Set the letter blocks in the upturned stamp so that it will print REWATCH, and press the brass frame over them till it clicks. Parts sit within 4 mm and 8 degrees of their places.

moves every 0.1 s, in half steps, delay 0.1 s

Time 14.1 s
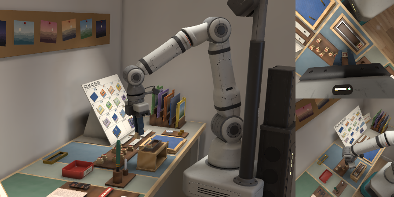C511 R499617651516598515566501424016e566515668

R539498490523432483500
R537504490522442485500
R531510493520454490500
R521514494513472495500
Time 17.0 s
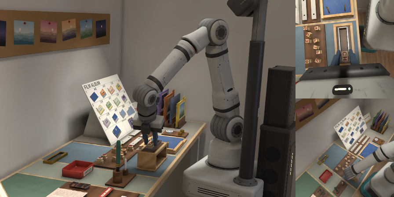C511 R508626646513589543596501471026e563516661

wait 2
R497486503498500501500
R489472506493502503500
R467466521475504507500
R443472536458508514500
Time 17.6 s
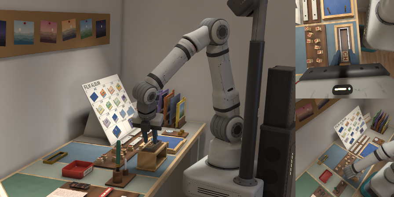C511 R507622647512591539595501470026e566515664

R429488546445510518500
R426506543440510522500
R429518539441510524500
R435524537447510524500
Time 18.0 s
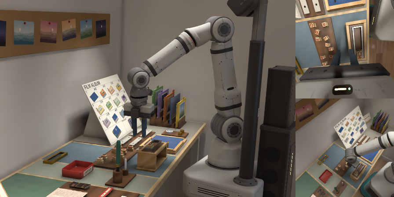C511 R492621655501600501593500464026e569514673

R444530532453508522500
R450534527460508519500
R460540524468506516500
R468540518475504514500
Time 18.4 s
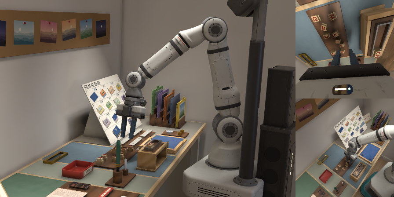C511 R481627662486594469591500458026e562515677

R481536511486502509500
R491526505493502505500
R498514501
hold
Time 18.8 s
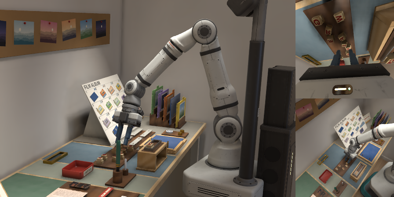C511 R478634664480590461590500456026e556517679

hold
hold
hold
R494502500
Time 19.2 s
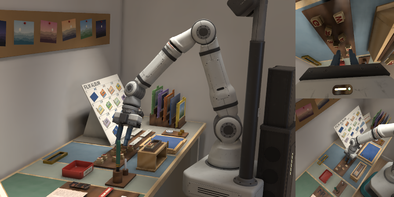C511 R478634664480590461590501456026e556517679

R485506501500502500500
R476510505500504500500
R472514506502506499500
R470514507502506499500
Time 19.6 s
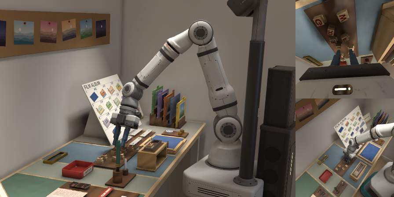C511 R473636665479590461589501454026e552519680

R472514504500506500500
R482516503
R494516500500502500500
R500516500
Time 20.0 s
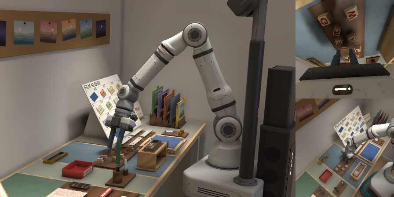C511 R469639665479590462587500452026e547520680

R500514500
R500510500
R500506500
hold
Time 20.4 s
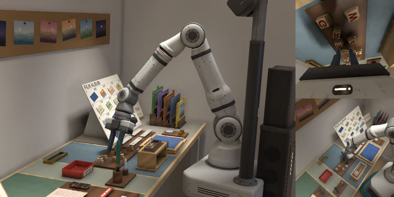C511 R469641665479590462587500451026e546521680

hold
R500500500500500500481
hold
hold
hold
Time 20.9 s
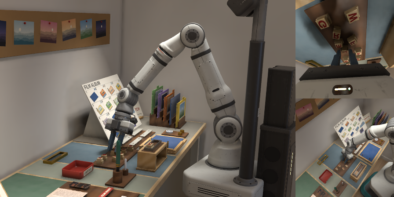C511 R469642665479590462587500451020e545521681

hold
hold
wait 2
R502482499
R504464499500504500500
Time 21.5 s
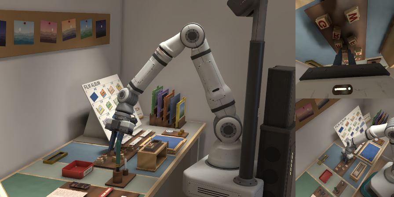C511 R469641665479590462587500451016e546521680

R511446496500522500500
R517440494500544500500
R520448490500558500500
R522462492500560500500
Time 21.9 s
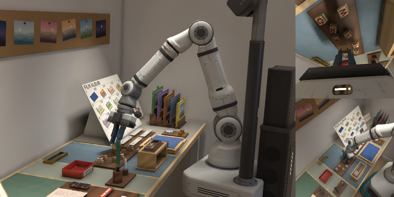C511 R472631664471590468575501434016e560516678

R519476493500556500500
R517480494500550500500
R515486494500544500500
R513488495500540500500
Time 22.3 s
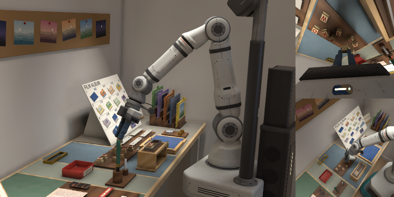C511 R476625663461590481545501411016e571513675

R512490498500536500500
R512490498500534500500
R512492498500534500500
R511494496500534500500
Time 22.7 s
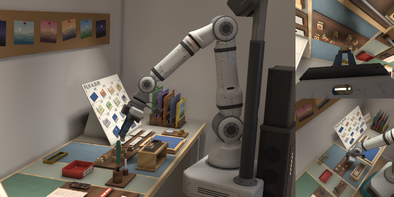C511 R478624662457590490525501403016e575513675

R511494496500534500500
R512492498498534501500
R515492499498536501500
R516494496500538500500
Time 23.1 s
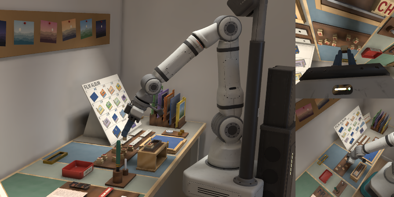C511 R481622661456590502498501400016e579513674

R516492496500542500500
R518490496500548500500
R522490496500554500500
R526492495500562500500
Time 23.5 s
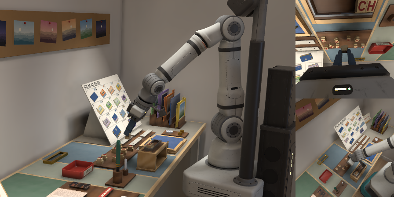C511 R484620661459590515467501406016e580512674

R531492493500570500500
R535490491500576500500
R538490488498578501500
R540492487498580501500
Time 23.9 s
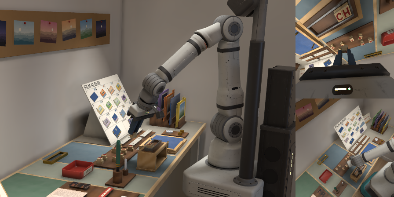C511 R490619659469590532431501428016e578513672

R542494486500580500500
R543496484500580500500
R549498482500578500500
R551500481500574500500
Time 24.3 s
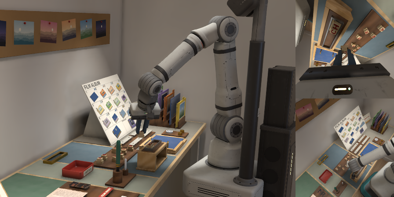C511 R500617656493590544401500484016e572514667

R546506481500564500500
R538512482500552500500
R527516488500532500500
R514518493500514500500
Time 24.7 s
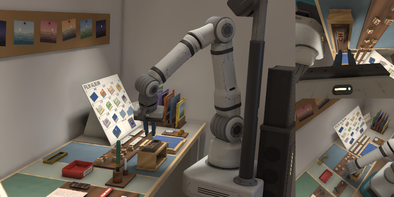C511 R509619652511589543403500526016e569514665

R506512498
hold
hold
R500500500
